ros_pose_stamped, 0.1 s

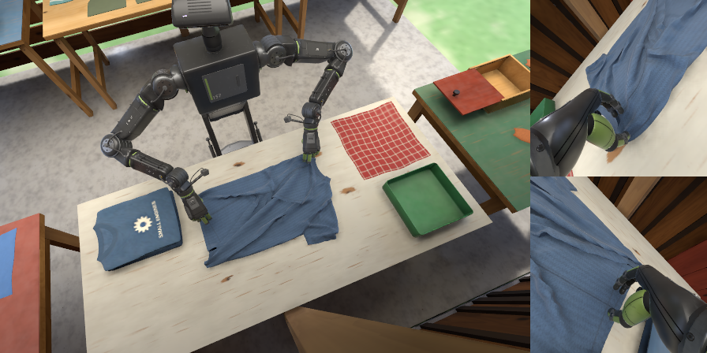R 455 -265 52, 0 0 -100, 99 17 0, 35, tips 15 22 124, 24 72 125, 6 72 125, -10 40 66, -21 39 60. L 352 258 48, 0 1 -100, -94 35 1, 35, tips 15 -22 124, 24 -72 125, 6 -72 125, -10 -40 66, -21 -39 60. Base. Camera 886 -105 1138, -42 12 -90, 36 93 -4
right_pose: {position: {x: 0.4549, y: -0.2654, z: 0.0519}, orientation: {x: 0.645, y: 0.764, z: 0.001, w: 0.001}}
right_gripper: {position: 0.0354}
right_thumb: {thumb_x: 0.0145, thumb_y: 0.0216, thumb_z: 0.1244}
right_index: {index_x: 0.0240, index_y: 0.0722, index_z: 0.1254}
right_middle: {middle_x: 0.0060, middle_y: 0.0717, middle_z: 0.1250}
right_ring: {ring_x: -0.0098, ring_y: 0.0401, ring_z: 0.0660}
right_little: {little_x: -0.0215, little_y: 0.0391, little_z: 0.0598}
left_pose: {position: {x: 0.3523, y: 0.2579, z: 0.0483}, orientation: {x: -0.571, y: 0.821, z: 0.004, w: 0.001}}
left_gripper: {position: 0.0352}
left_thumb: {thumb_x: 0.0150, thumb_y: -0.0219, thumb_z: 0.1242}
left_index: {index_x: 0.0235, index_y: -0.0717, index_z: 0.1250}
left_middle: {middle_x: 0.0062, middle_y: -0.0725, middle_z: 0.1248}
left_ring: {ring_x: -0.0098, ring_y: -0.0402, ring_z: 0.0658}
left_little: {little_x: -0.0213, little_y: -0.0394, little_z: 0.0599}
base: {forward: 0.0000, left: 0.0000, turn_left: 0.000}

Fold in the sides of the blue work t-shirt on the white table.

right_pose: {position: {x: 0.4553, y: -0.2664, z: 0.0374}, orientation: {x: 0.642, y: 0.767, z: 0.001, w: 0.001}}
right_thumb: {thumb_x: 0.0147, thumb_y: 0.0217, thumb_z: 0.1239}
right_index: {index_x: 0.0233, index_y: 0.0721, index_z: 0.1246}
right_middle: {middle_x: 0.0060, middle_y: 0.0719, middle_z: 0.1251}
right_ring: {ring_x: -0.0098, ring_y: 0.0401, ring_z: 0.0661}
right_little: {little_x: -0.0213, little_y: 0.0391, little_z: 0.0599}
left_pose: {position: {x: 0.3547, y: 0.2565, z: 0.0350}, orientation: {x: -0.571, y: 0.821, z: 0.000, w: 0.000}}
left_thumb: {thumb_x: 0.0151, thumb_y: -0.0217, thumb_z: 0.1242}
left_index: {index_x: 0.0235, index_y: -0.0719, index_z: 0.1251}
left_ring: {ring_x: -0.0099, ring_y: -0.0402, ring_z: 0.0656}
left_little: {little_x: -0.0211, little_y: -0.0394, little_z: 0.0601}
